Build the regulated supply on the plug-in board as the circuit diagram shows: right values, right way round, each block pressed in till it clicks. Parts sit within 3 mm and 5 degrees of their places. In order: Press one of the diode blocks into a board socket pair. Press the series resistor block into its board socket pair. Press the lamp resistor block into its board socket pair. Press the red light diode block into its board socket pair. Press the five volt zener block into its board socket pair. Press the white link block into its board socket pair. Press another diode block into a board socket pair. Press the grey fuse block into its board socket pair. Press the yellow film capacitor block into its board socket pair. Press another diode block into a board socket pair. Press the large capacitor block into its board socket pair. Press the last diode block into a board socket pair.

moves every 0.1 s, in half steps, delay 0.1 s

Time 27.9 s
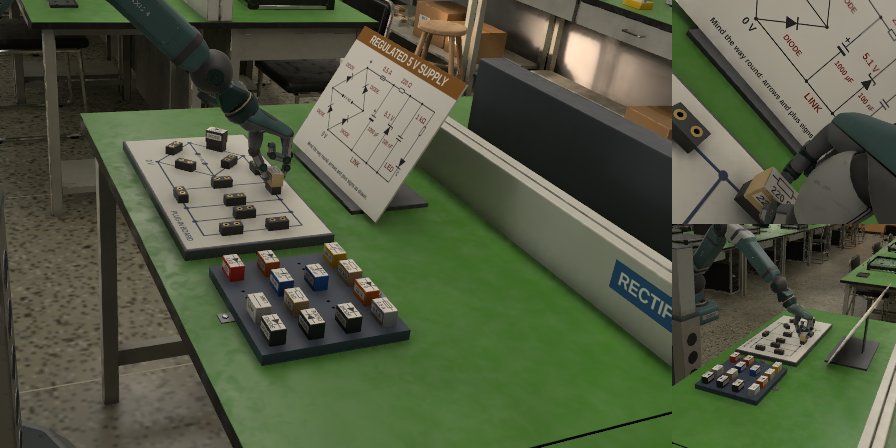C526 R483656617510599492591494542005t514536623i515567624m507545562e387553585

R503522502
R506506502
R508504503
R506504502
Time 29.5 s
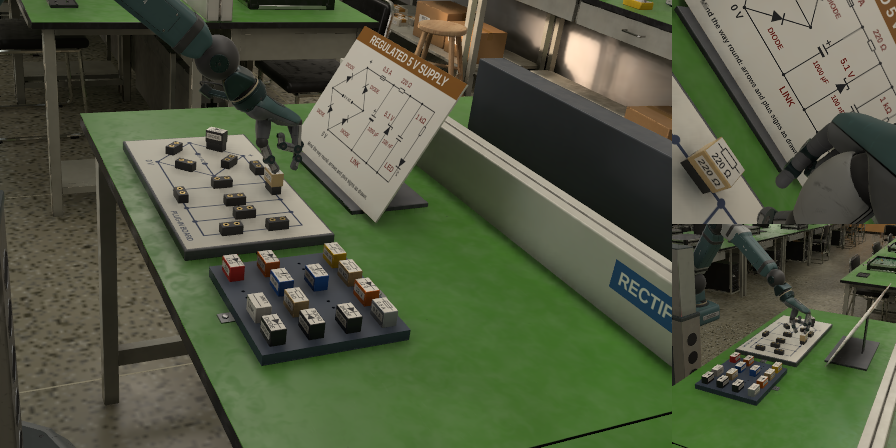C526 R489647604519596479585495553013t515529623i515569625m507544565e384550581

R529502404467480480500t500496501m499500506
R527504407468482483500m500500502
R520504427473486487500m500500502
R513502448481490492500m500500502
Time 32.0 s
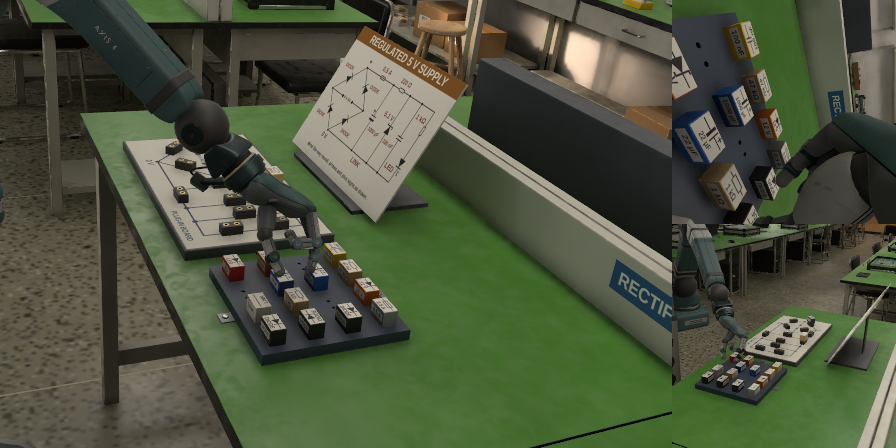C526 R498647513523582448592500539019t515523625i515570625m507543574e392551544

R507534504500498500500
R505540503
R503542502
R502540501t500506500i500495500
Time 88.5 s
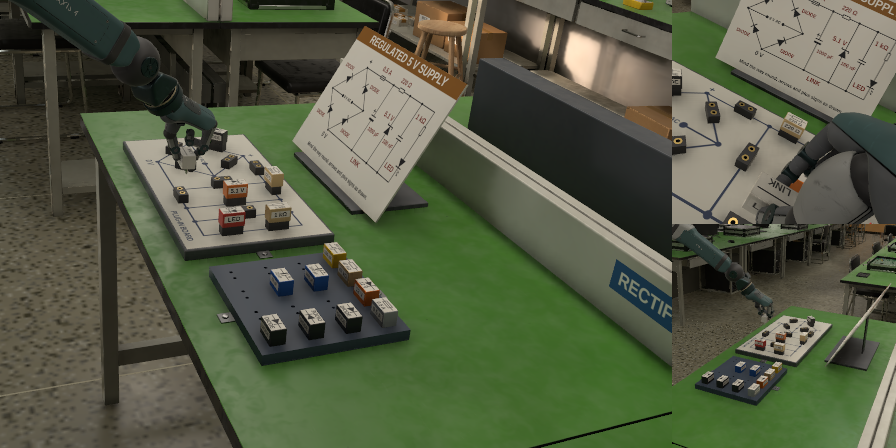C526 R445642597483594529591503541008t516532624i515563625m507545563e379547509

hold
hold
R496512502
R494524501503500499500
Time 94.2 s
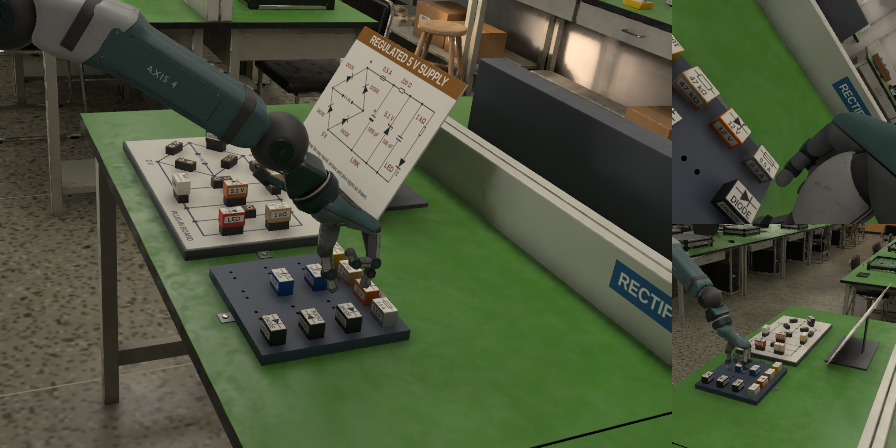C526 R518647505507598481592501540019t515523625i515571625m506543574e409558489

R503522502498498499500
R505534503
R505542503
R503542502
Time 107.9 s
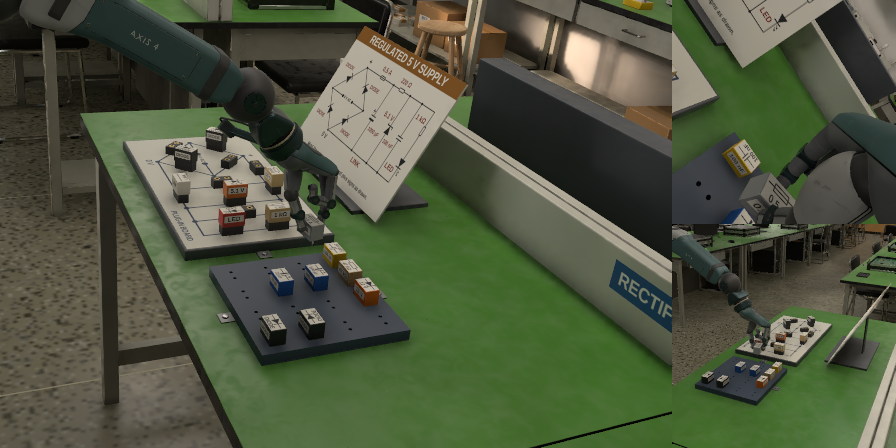C526 R498642545509599487582500557008t515530624i516562625m507545564e398552500

R404500592502482504500
R407498587502482504500
R427498569502486504500
R449500550503492502500
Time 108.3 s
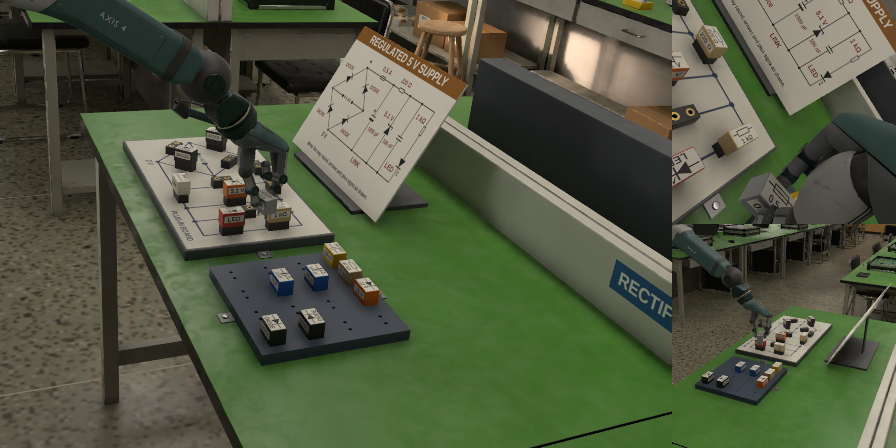C526 R481642560508599490575501566008t515530624i516562625m507545564e391549502

R474500528502496501500
hold
hold
hold
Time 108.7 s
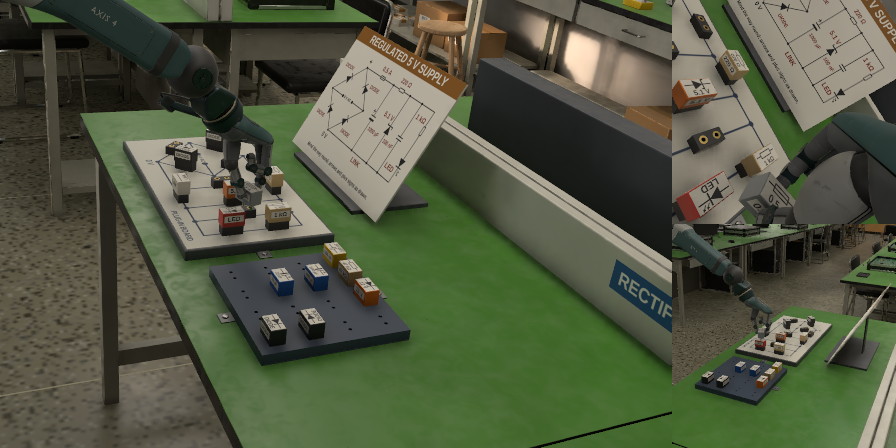C526 R477642565508599491573501568008t515530624i516562625m507545564e389548504

hold
B504500498
B512500495
B522500492
B530500488
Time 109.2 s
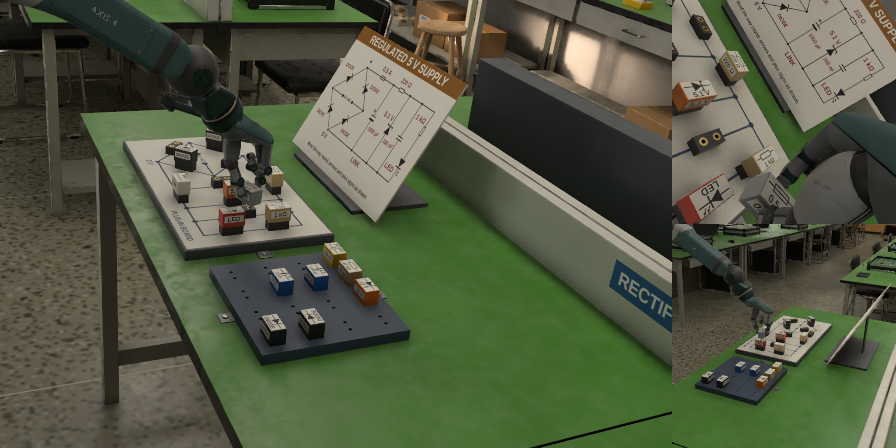C526 R477642566508599491574501568008t515530624i516562625m507545564e388548506

B538499485
B546499482
B552499481
Rt507540479i508461478m500500499 B558499479
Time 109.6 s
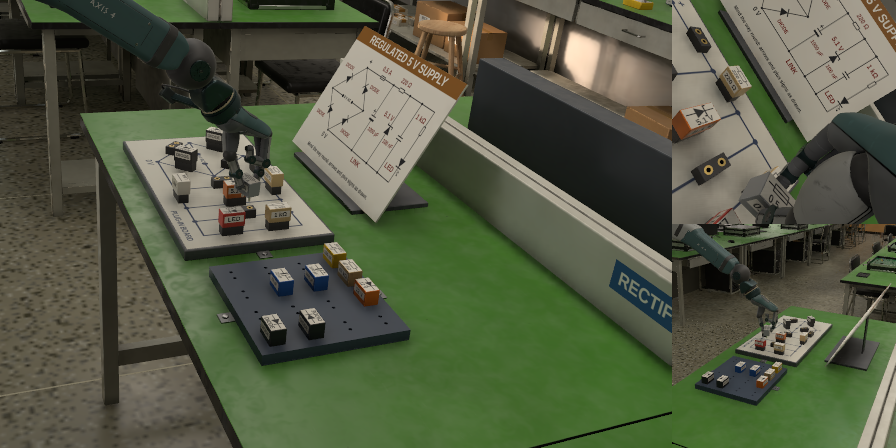C526 R475642576507599491576501564008t515530624i516562625m507545564e384548519

R501500498 B562499476
B567498474
B569498472
B571498473
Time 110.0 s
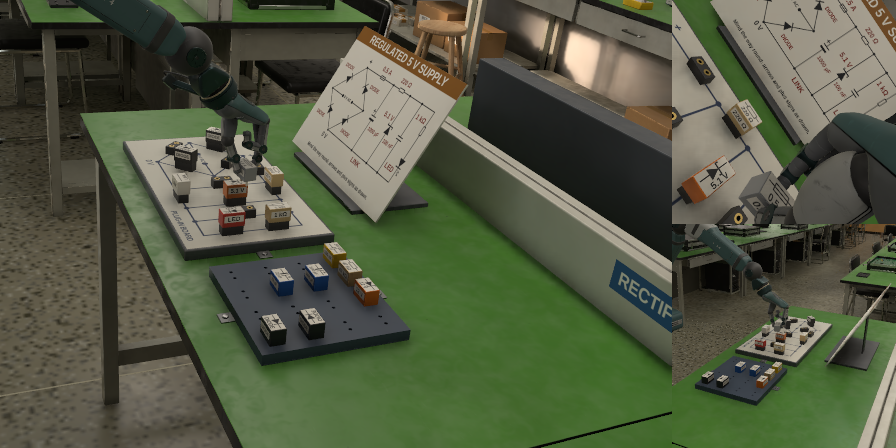C526 R473642594506599490581501558008t517531624i515562625m507545563e377548548

B571498474
B571498474
B569498474
B566498475
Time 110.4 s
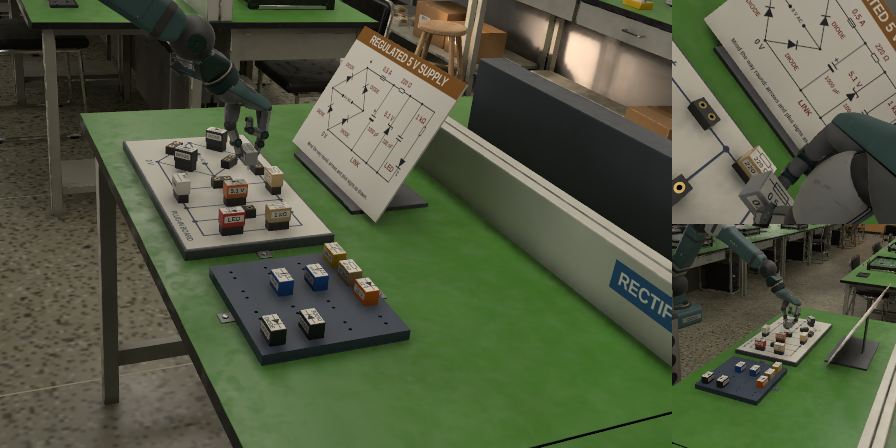C526 R472642613506599489586501551008t517531624i515562625m507545563e373548575

B562499477
B557499479
Rt503539480 B551499480
B544499482
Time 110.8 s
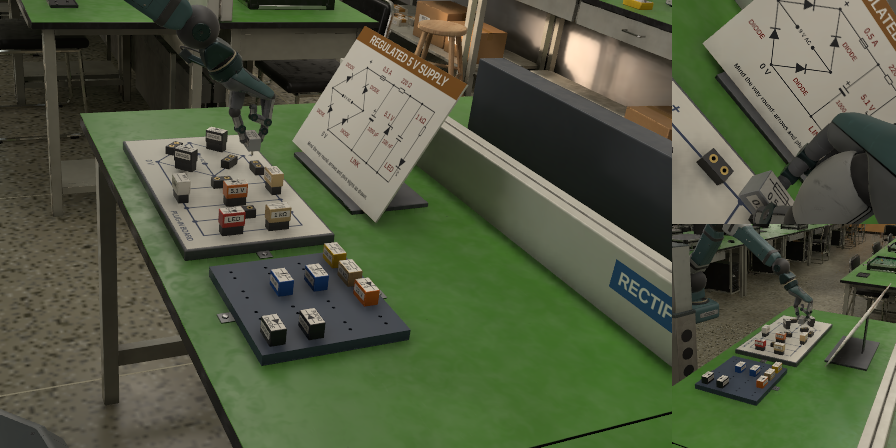C526 R473642628505599489589501546008t517531624i515562625m507545563e372548592

R500500500 B536499487
B528499490
B520500493
B511500497
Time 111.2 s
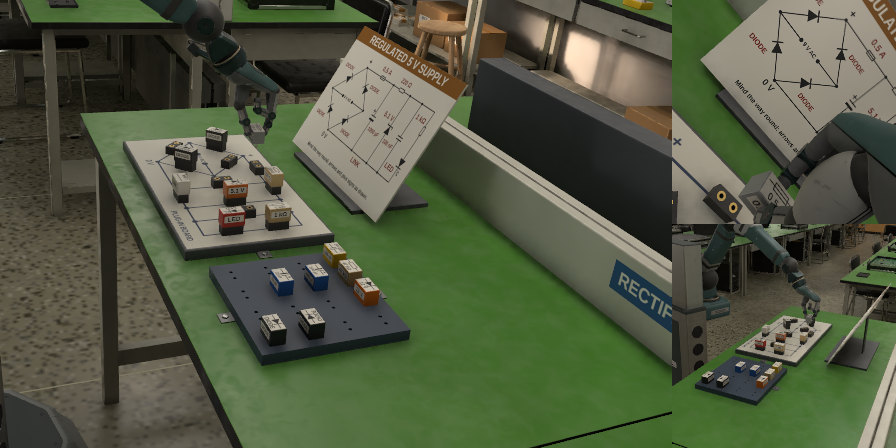C526 R474642638504599489591501542008t517531624i515562625m507545563e371548607

hold
hold
hold
hold
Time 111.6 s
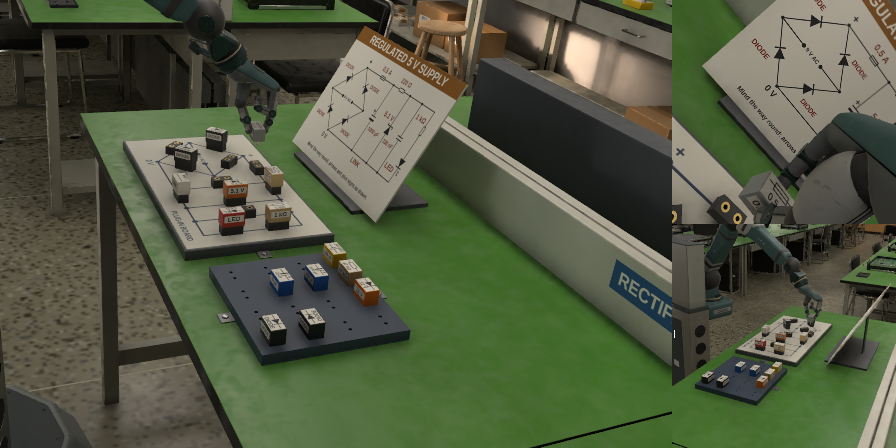C526 R474642640504599489591501542008t517531624i515562625m507545563e371548609

R503510499497496498500 B500500500
R505522496495494497500
R505534496495494497500
R503538499495494497500
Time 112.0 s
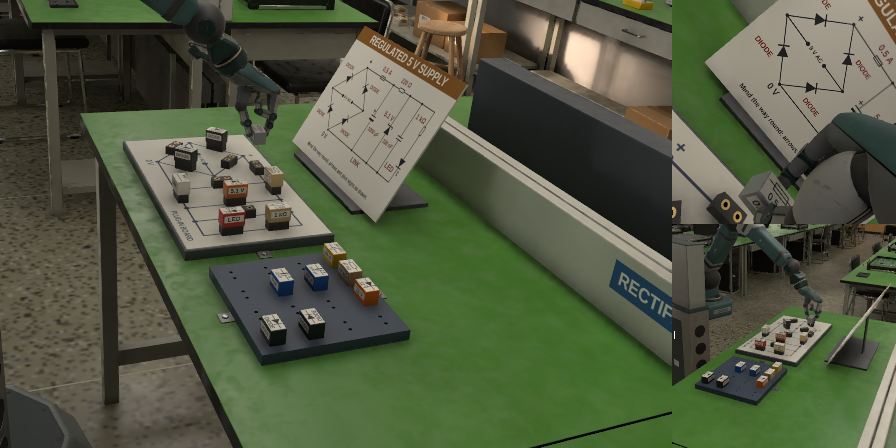C526 R475644639506599487590500544008t517531624i515562625m507545563e372549609

R503534499
R502524501
R500518500
R500514500
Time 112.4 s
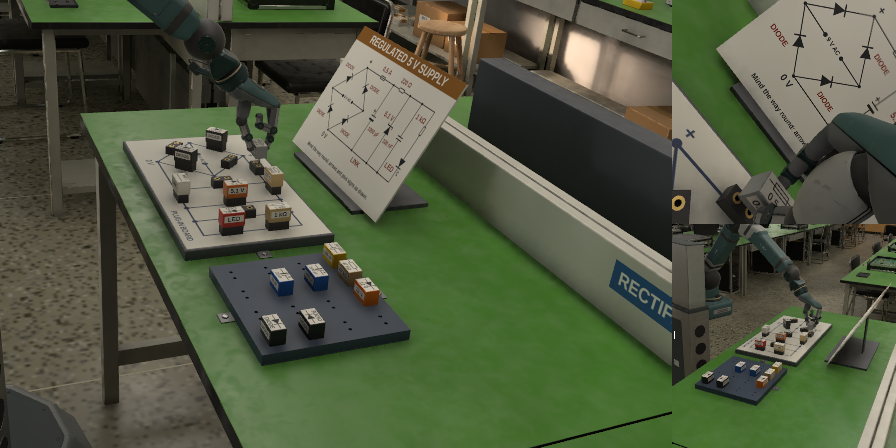C526 R475651639508599485589500546008t517531624i515562625m507545563e375551610

R500514500
R499512502t502539480
R499508502
hold
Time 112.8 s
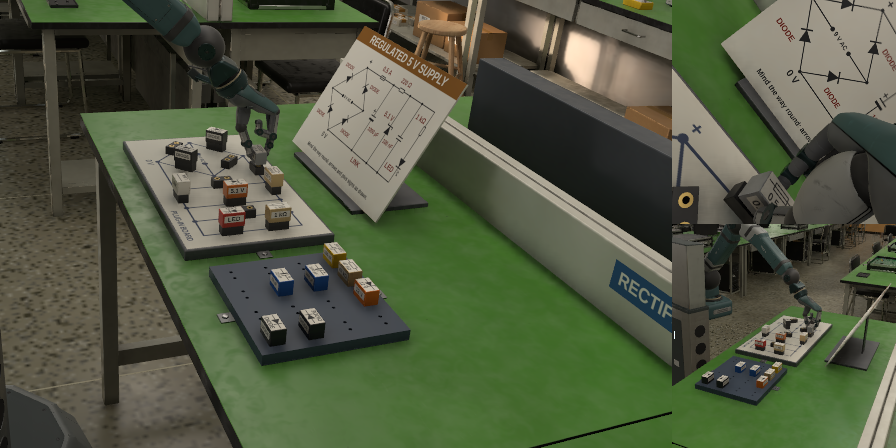C526 R475654639508599485589500546008t517530624i515562625m507545563e377552611

hold
R497516501500500500500t504544476i509457473
R496532502t505547473i510454470
R494538501t505547472i511453469
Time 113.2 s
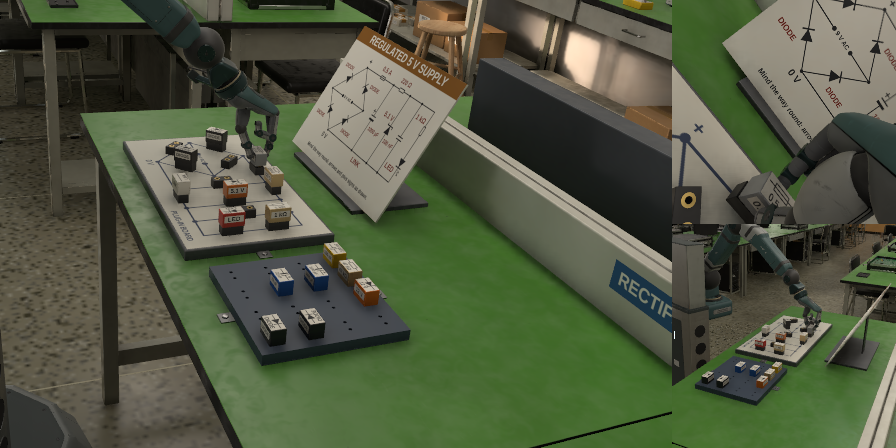C526 R475655639508599486589500546008t516531624i515562625m507545563e377552611

R496548499t507547472
R497548501i511452468
R499542502t507545473
R502524501
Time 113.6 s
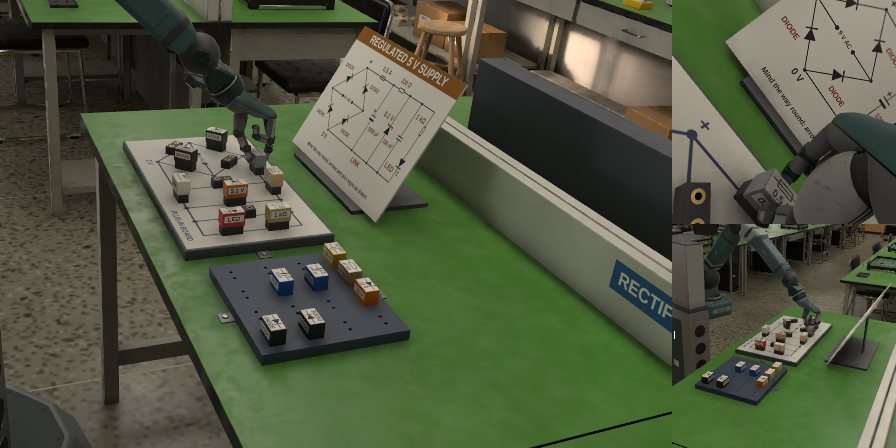C526 R474656639510599486589498546006t515534623i515565625m507545563e378553611

R504506501
R504504501
hold
hold
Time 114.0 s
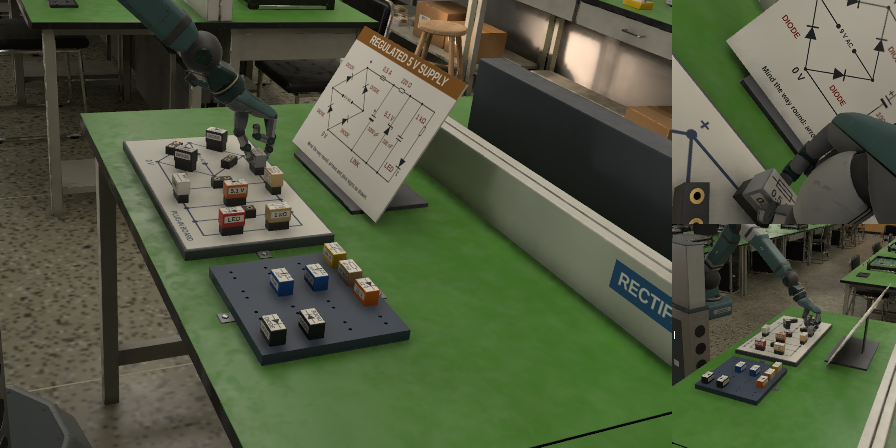C526 R474656639508599486589499546007t516534623i515565625m507545563e377553611

R506506502t503525490i505472489
R509502504t500501500i500499500
R508490503t500499500i500503500
R506476499t499498499i499506500
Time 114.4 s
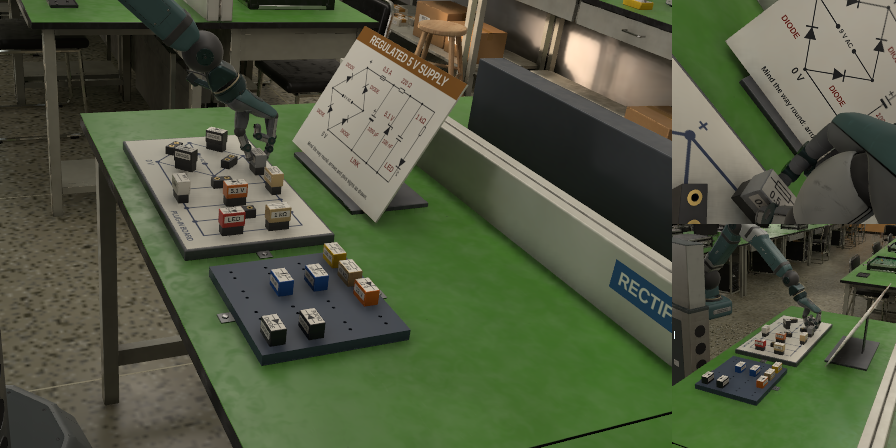C526 R475656639508599486589500546009t516530624i516564625m507545563e378553611

R510462485499500497500
R518458466496500495500t500502499i500501500
R531470432492502494500t500495500i500501500m500499505
R544482402490504493500t500495501m500498507
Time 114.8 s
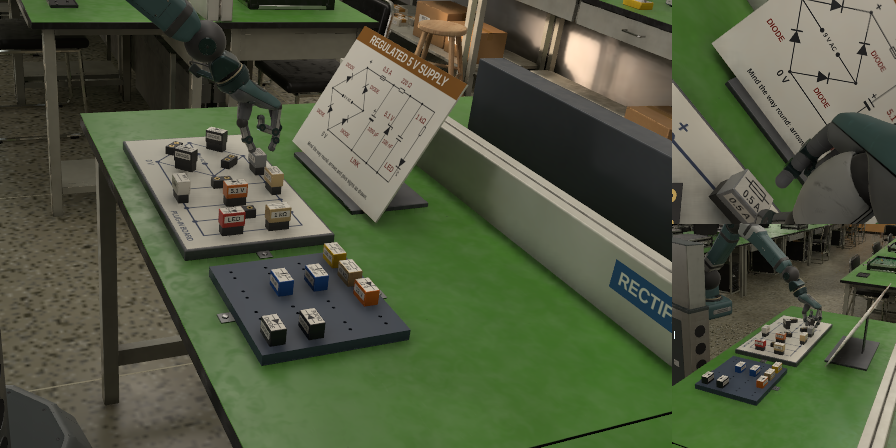C526 R477649636509598484589499546014t516528623i515569625m507545563e375551609

R549494384487506491500m500498507
R551498378487504491500m499500506
R552500376485504490500m499501504
R555502375484504492500t500499500m500500502
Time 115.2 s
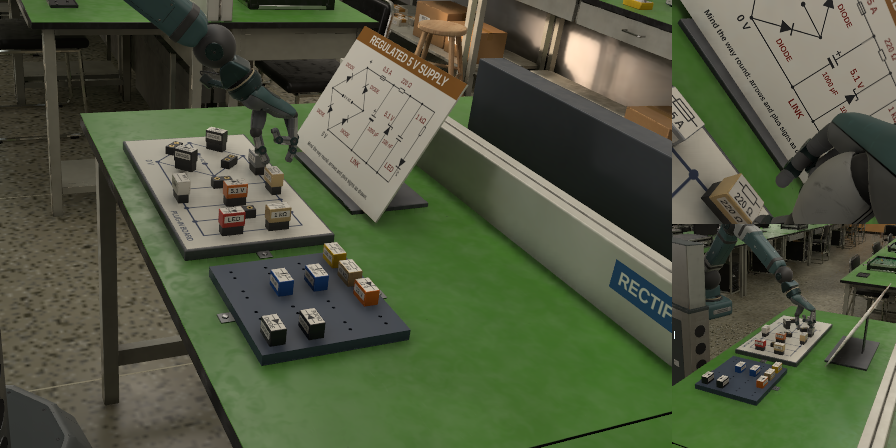C526 R487647613514596475590498543018t516524624i515570625m507543571e379552603

R553502374484504492500m500500502
R552502376483504493500
R552502376483502493500m500501501
R552502376483502493500
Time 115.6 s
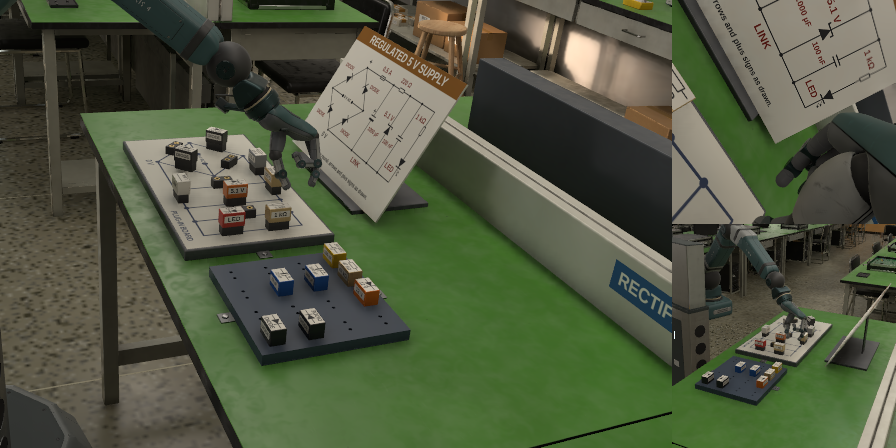C526 R498647587518592464591498541019t515523624i515570625m506543574e385557595

R551502378483502493500
R548502385482500495500
R539502410486500495500
R525502437491500496500
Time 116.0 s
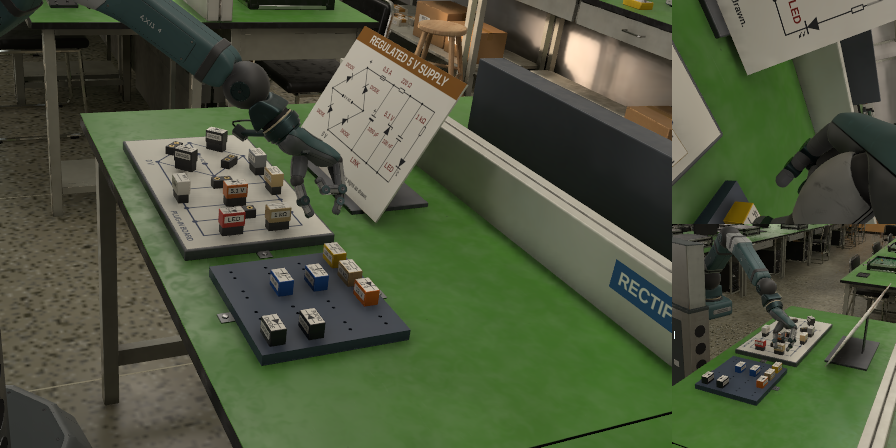C526 R509647561521586453592500540019t515523624i515570625m506544574e393566586

R512500467494500498500
hold
hold
hold
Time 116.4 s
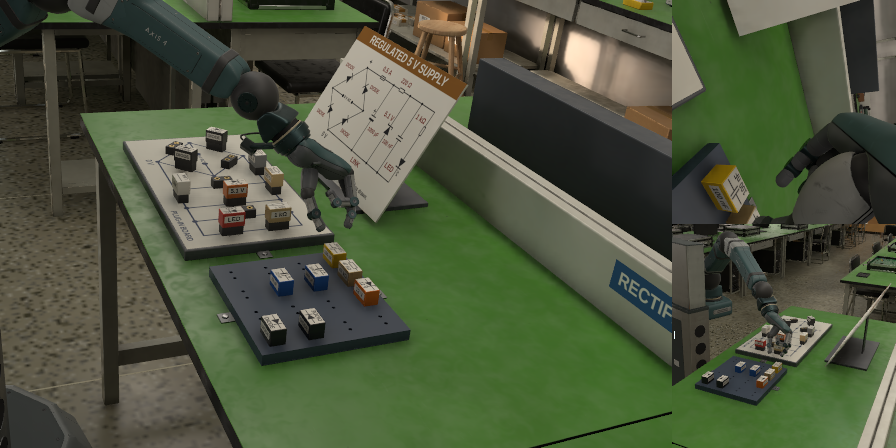C526 R512648553521583449592501540019t515523624i515570625m506544574e396569583

R502510501
R503522502
R505534503498498499500
R505540503
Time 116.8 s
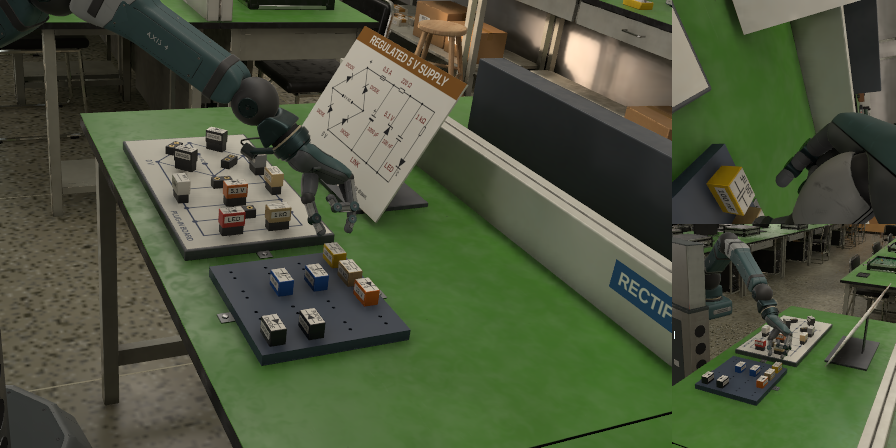C526 R513651553522583449591501540019t515523624i515570625m506544574e396570583

R503540502
R502536501t500504500i500497500
R499530502
R501520503i500497500
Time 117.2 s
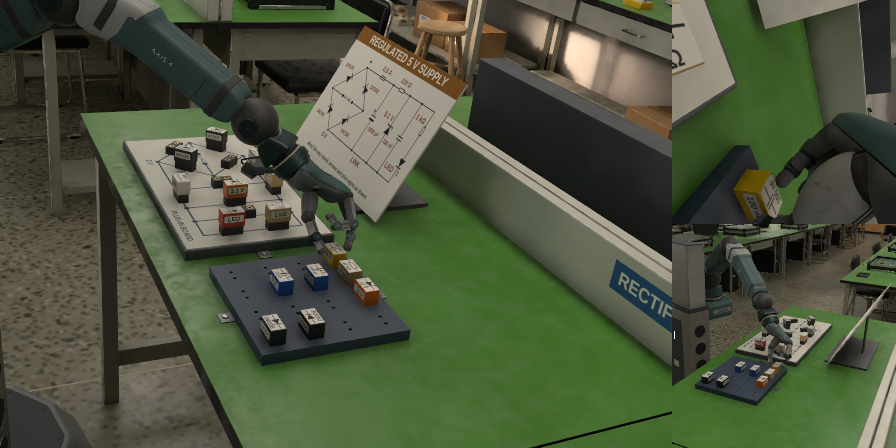C526 R513659553522583449591501541017t516525624i515569625m506544574e399574583

Rt500503500i500497500
R500502500t500503500i500497500
Ri500496500
Rt499503500
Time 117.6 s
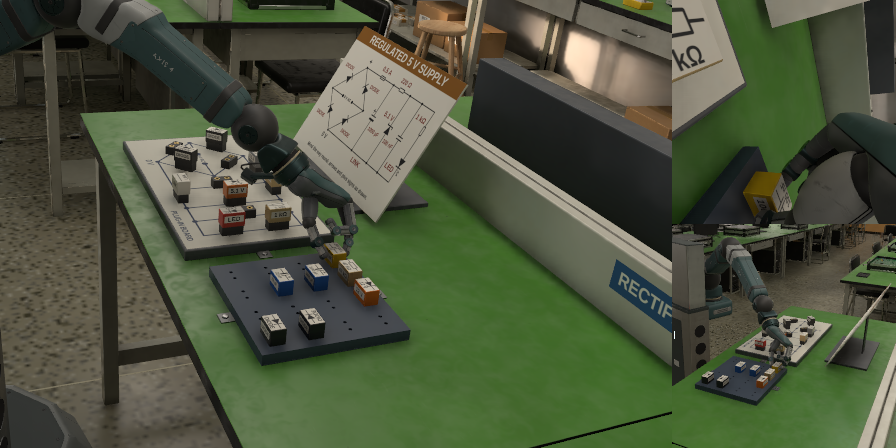C526 R513661553523583449591501541012t516528624i515566625m506544574e400575583

Rt500505499i501495499
Rt502521493i503480493m500500498
Rt504534485i506467484m500500497
R500490500t505537482i507464481m500500497
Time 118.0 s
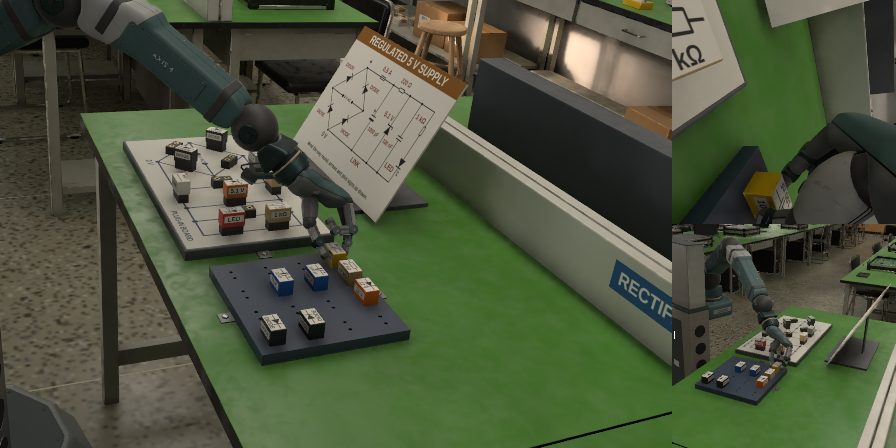C526 R513661553523583449591501541008t516531624i515564625m506544573e400575583

R500476500t505538481i508463480m500500497
R500454500m500500497
R499438502m500500497
R494438513500498500500m500500497
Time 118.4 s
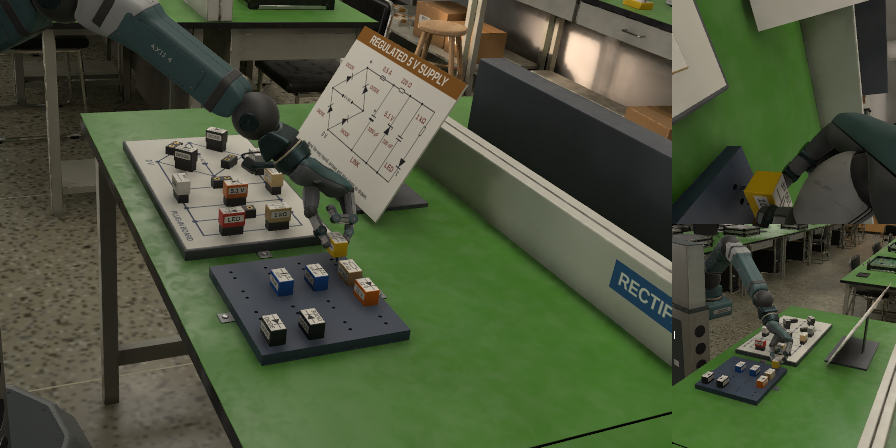C526 R514654553523583449591501541007t516532623i515564625m507544569e398573583

R485448529500496500500
R466460564498490499500m500500497
R448470598497484501500
R437482614497480501500m500500497
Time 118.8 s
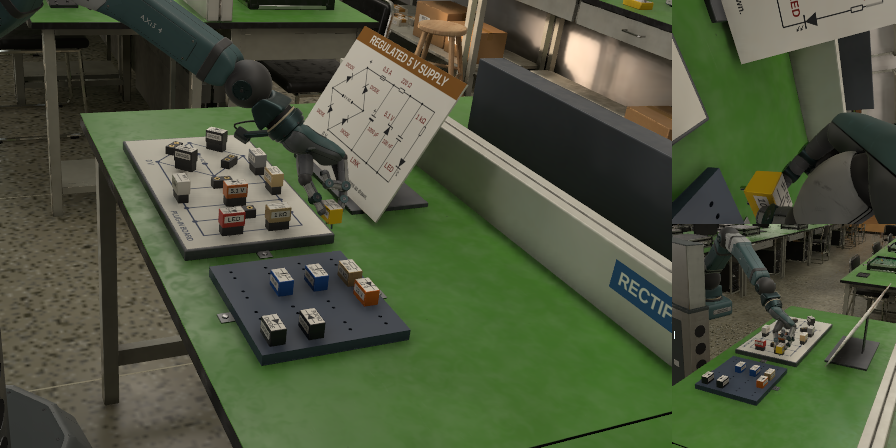C526 R509644563526582449589500546007t516532623i515564625m507544565e392565587

R439496616497480501500
R451502595497482501500
R465502566499488502500t504537482m500501499
R482500534501494503500
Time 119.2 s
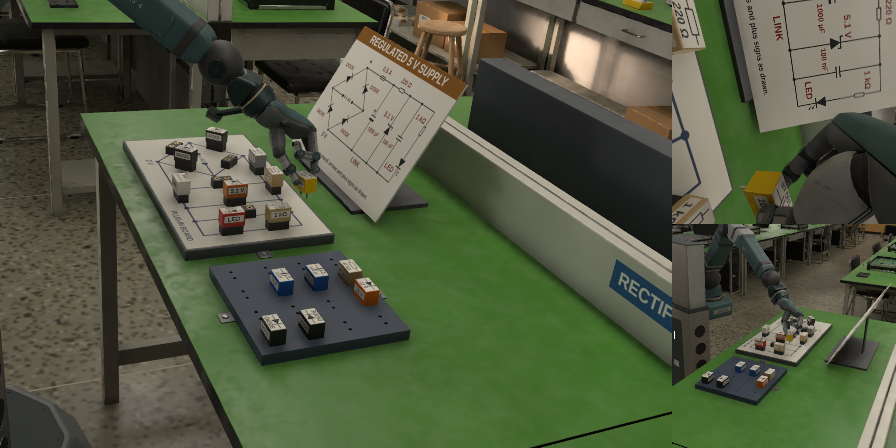C526 R497642586533581451581502558007t516532623i515564625m507544563e381554596

hold
hold
hold
hold
hold
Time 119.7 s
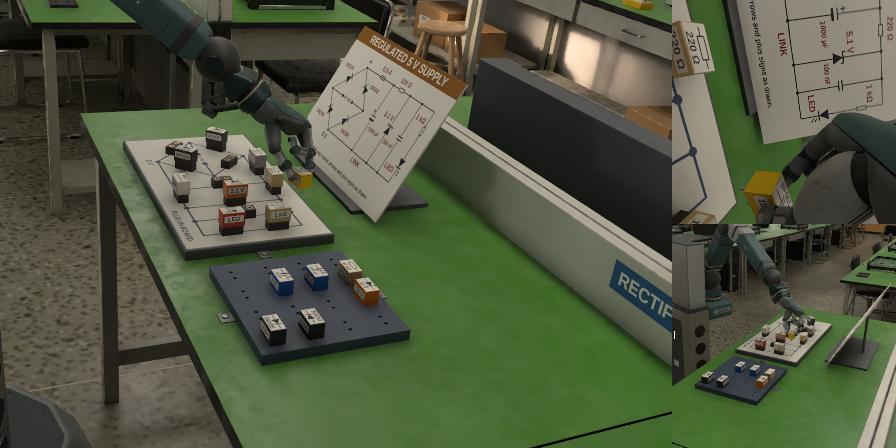C526 R496642587533581452581502559008t516532623i515564625m507545563e381554596

B497500502
B492500504
B486500507
B480500510
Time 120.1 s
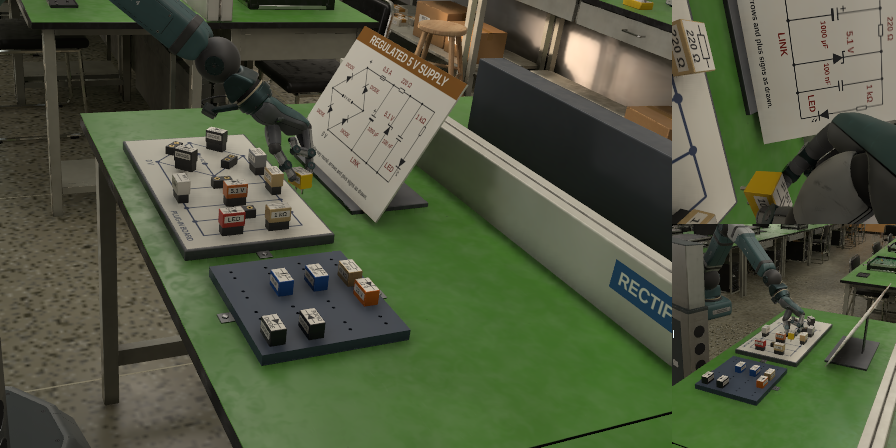C526 R497642587533581452580502559008t516532623i515564625m507545563e381554595

R500500500 B474500513
B469500515
B464499518
B458499521
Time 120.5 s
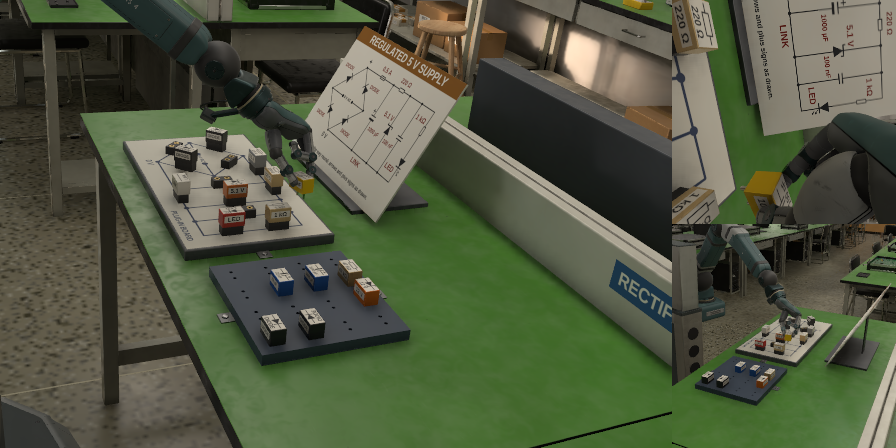C526 R497642581535581454577502563008t516532623i515564625m507545563e381554583

R499500502 B453499522
B449499523
B445499527
B441498529
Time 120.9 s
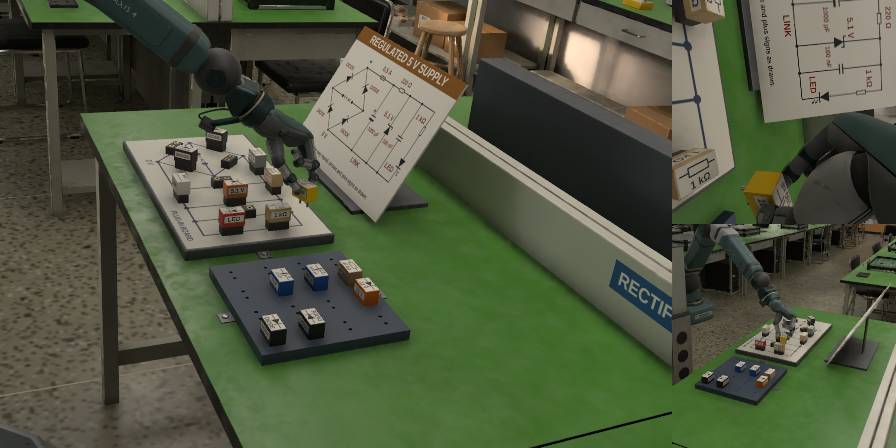C526 R499642573538581456573502568008t516532623i515564625m507545563e383554570

B438498531
B435498531
B432498532
B429498534
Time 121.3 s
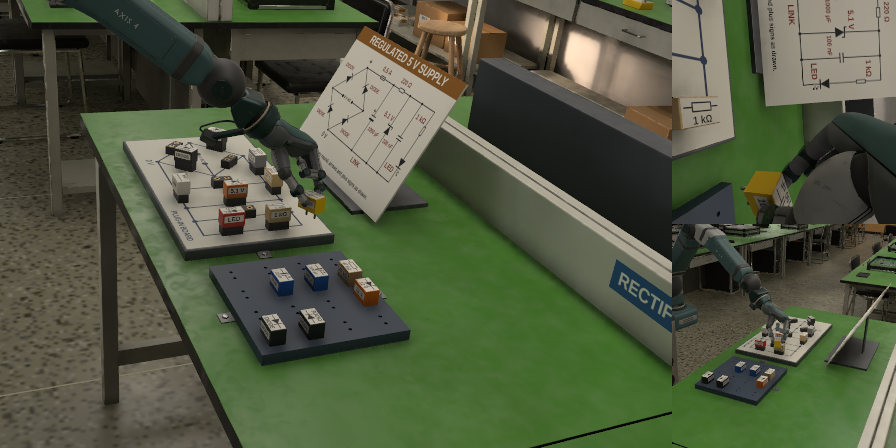C526 R503642560542581460566502575008t516532623i515564625m507545563e388554543

B427498535
B426497536
B426497537
B425497535
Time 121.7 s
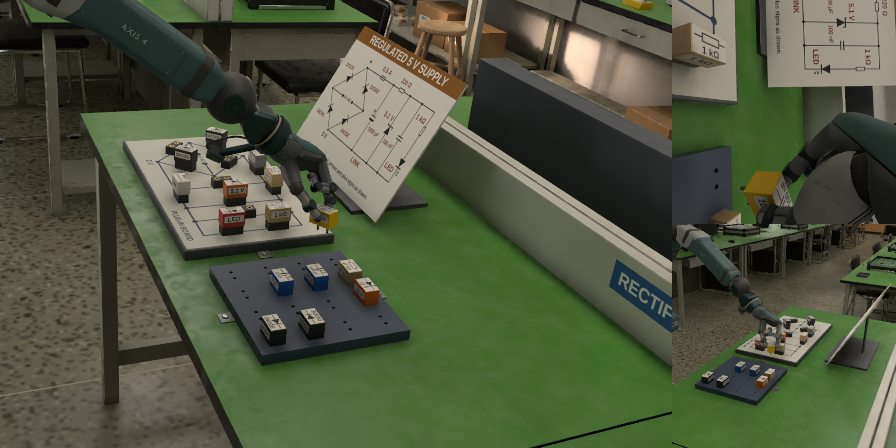C526 R508642549546581465558502581008t516532623i515564625m507545563e394554524

B424498534
B425497535
B426497536
B428497535
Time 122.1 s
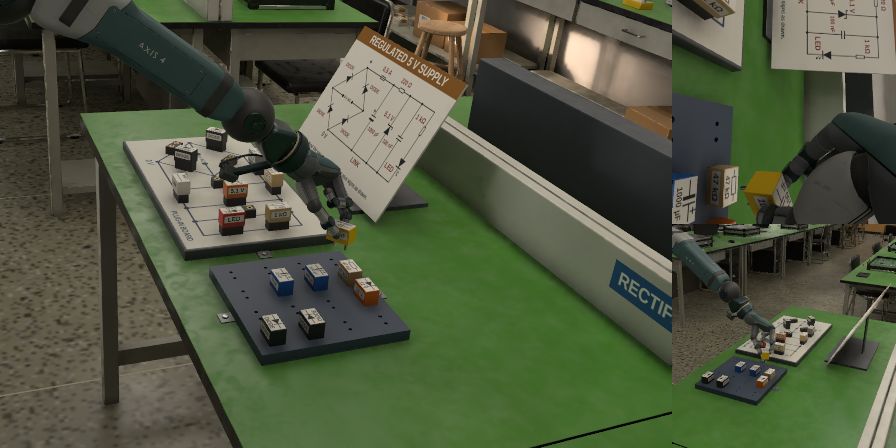C526 R515642537550581470549502587008t516532623i515564625m507545563e404554499

B429498532
B432498532
B434498532
B437498531
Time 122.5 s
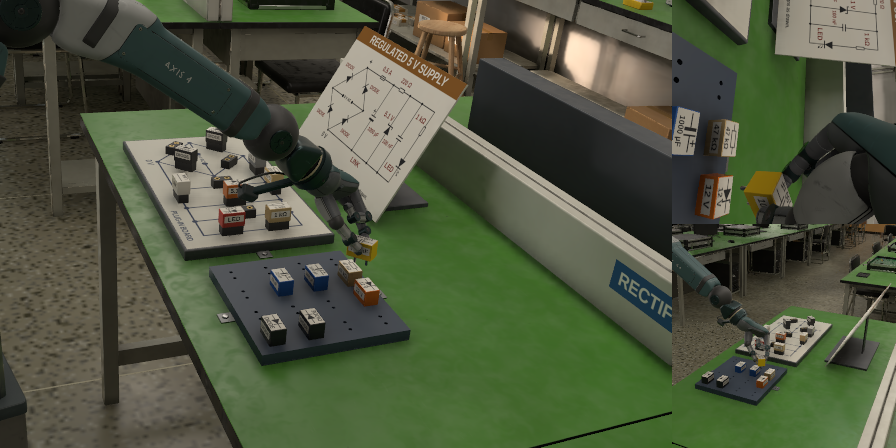C526 R523642524553581476539502592008t516532623i515564625m507545563e420554472

B441498528
B445498526
B449498524
B454499521
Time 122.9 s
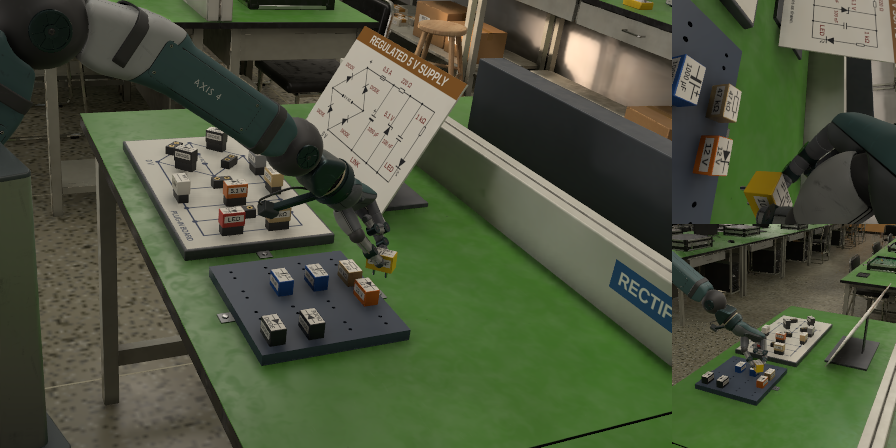C526 R529642517554581480532502595008t516532623i515564625m507545563e428554459

B459499518
B464499517
R500500500 B469499516
B474499512
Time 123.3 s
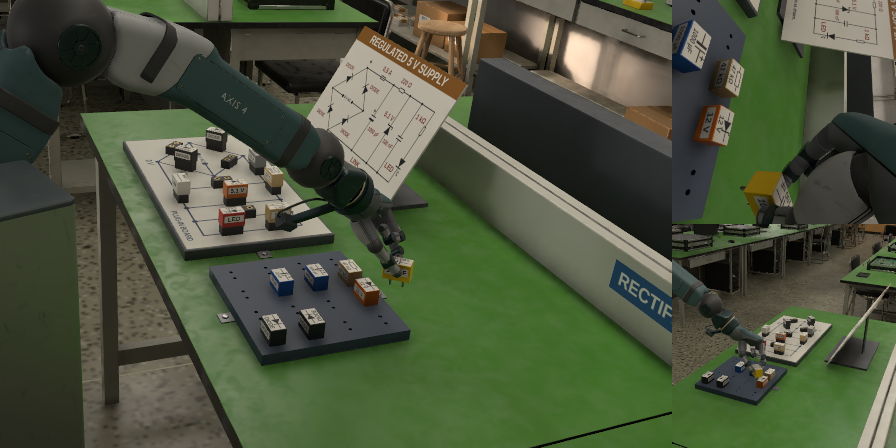C526 R535642511555581483526502597008t516532623i515564625m507545563e440554445

B480499508
R500500500 B486499506
B492499504
hold
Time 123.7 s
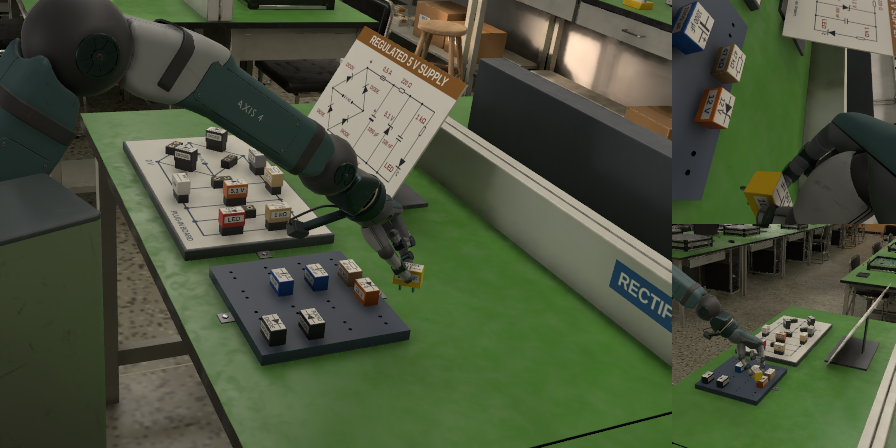C526 R538642509556581484524502597008t516532623i515564625m507545563e443554442

hold
hold
hold
hold
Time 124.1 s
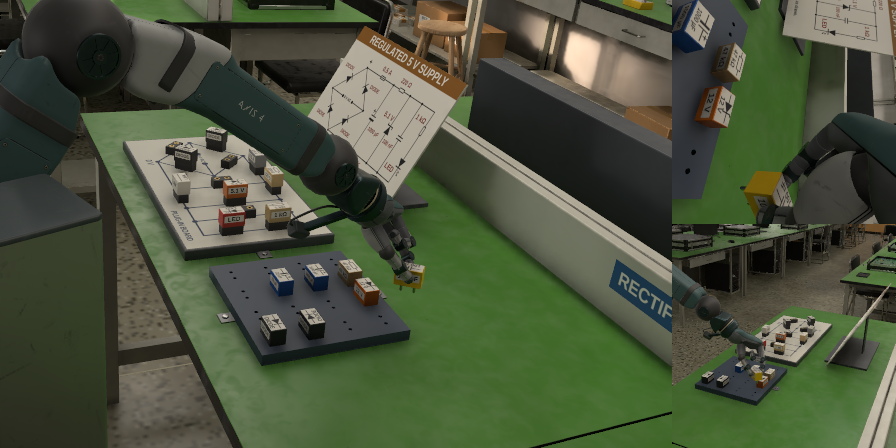C526 R538642509556581484524502597008t516532623i515564625m507545563e443554441

hold
hold
hold
R487500515500496500500 B500500500
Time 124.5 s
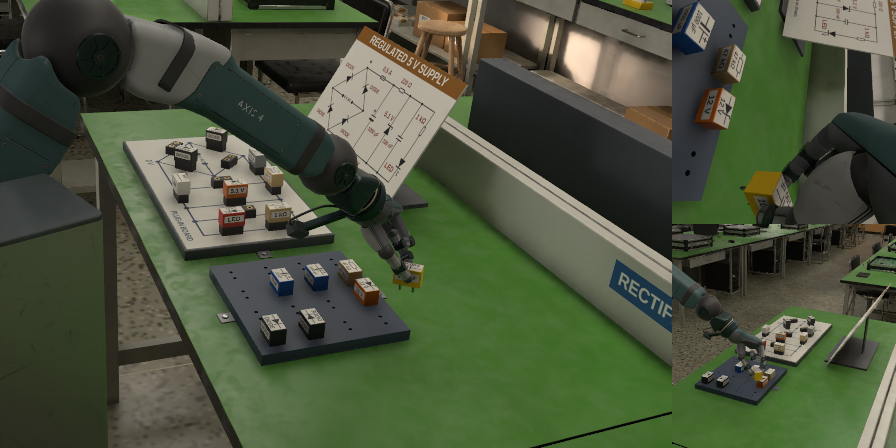C526 R538642509556581484524502597008t516532623i515564625m507545563e443554441

R469500535498492499500
R448500559498484499500
R432498580498480499500
R421498592499476497500
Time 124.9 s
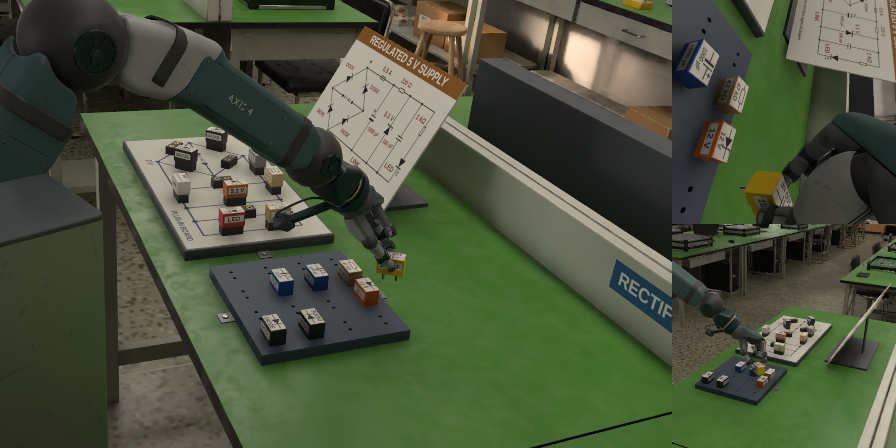C526 R528642521558581489514503599008t516532623i515564625m507545563e440554445

R417500594498476496500
R417502594498476499500
R416500596498476499500
R416500596499476497500
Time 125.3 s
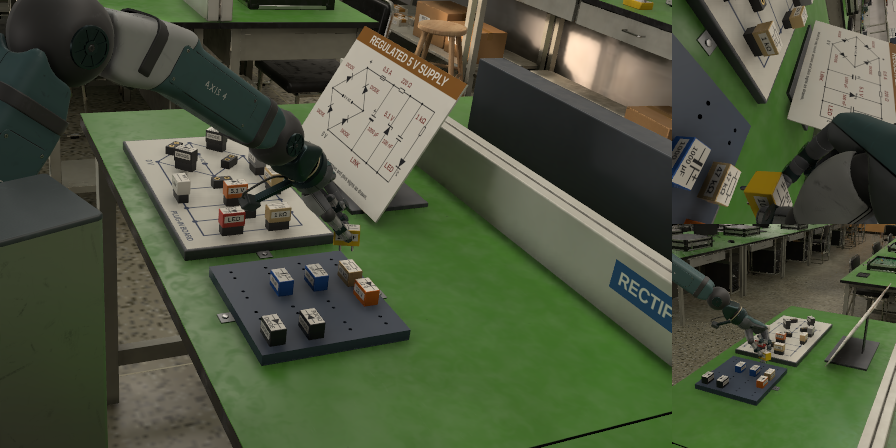C526 R514642538560580497499504600008t516532623i515564625m507545563e437555450

R416500596499476497500
R417500594499478497500
R416500596499478497500
R417500594499478497500
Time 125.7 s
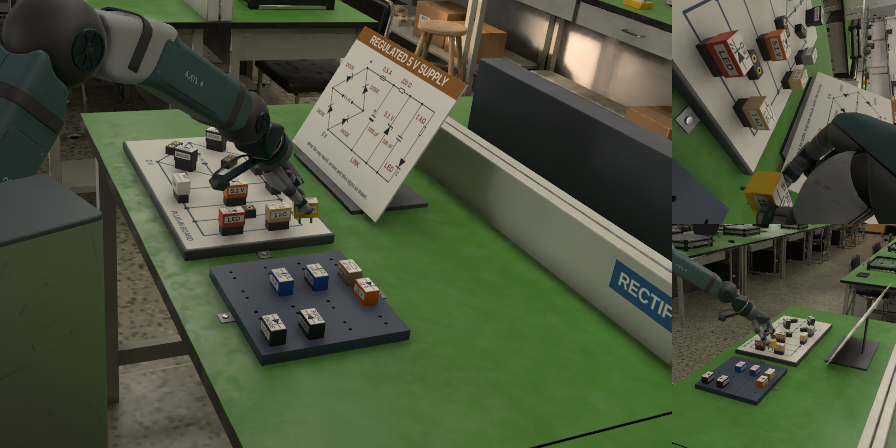C526 R497642558562579507482506598008t516532623i515564625m507545563e433558458

R417500594499478497500
R417500594499480497500
R421500589499482497500
R437498571501486498500
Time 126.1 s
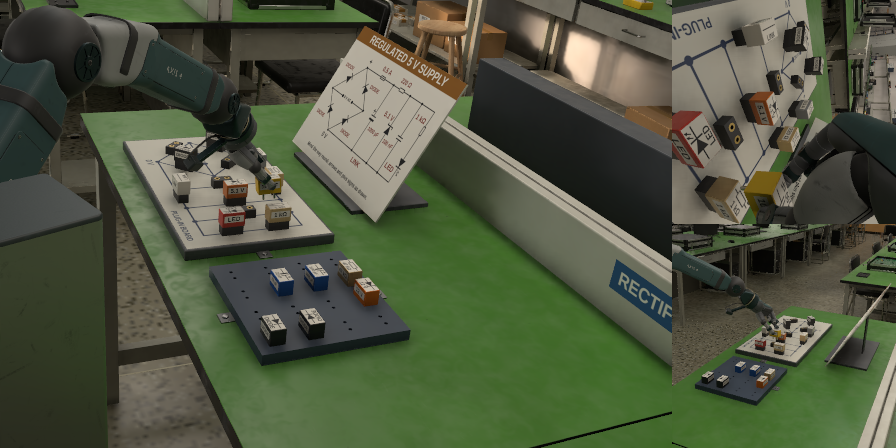C526 R481642579561577515467507594008t516532623i515564625m507545563e429564468

R457498546501490498500
R477500523
R490500508
hold
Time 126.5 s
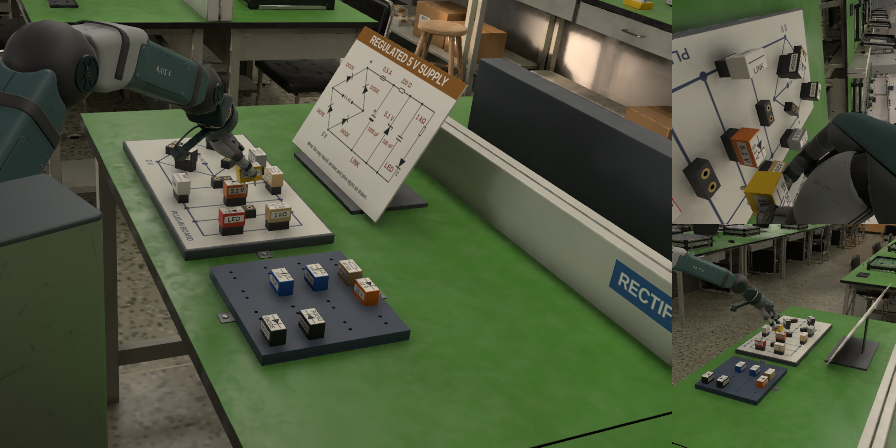C526 R474642588561577519462508592008t516532623i515564625m507545563e427570473

hold
R497510498501498498500
R493524496
R492534494501498498500
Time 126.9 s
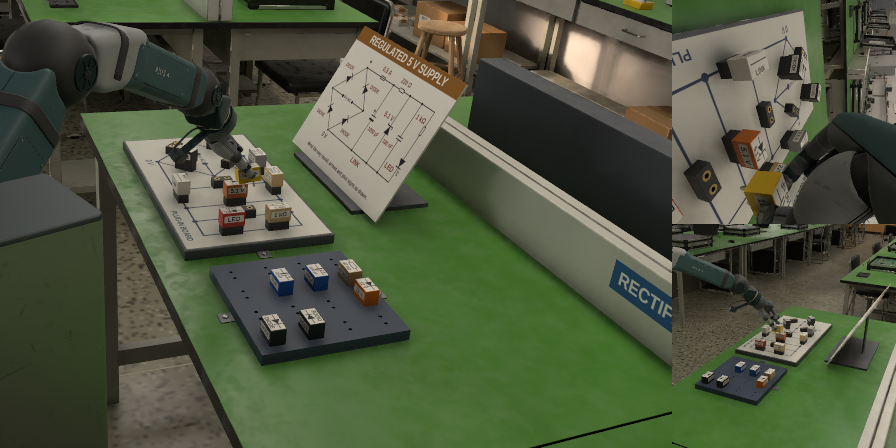C526 R473644587561576520461508592008t516532623i515564625m507545563e426570473

R493538496501498498500
R495534497501498498500
R498526499
R498520499
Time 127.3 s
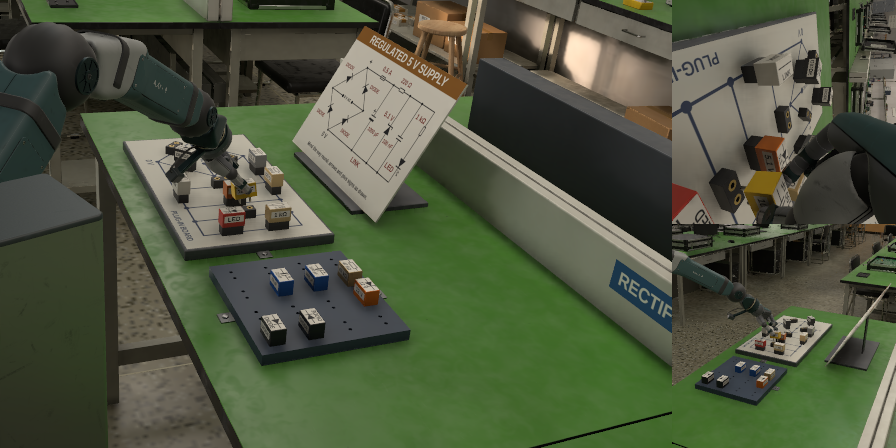C526 R472651587562575521460507591008t516532623i515564625m507545563e426570474

R500516500
R500512500
R503510499
R503508499
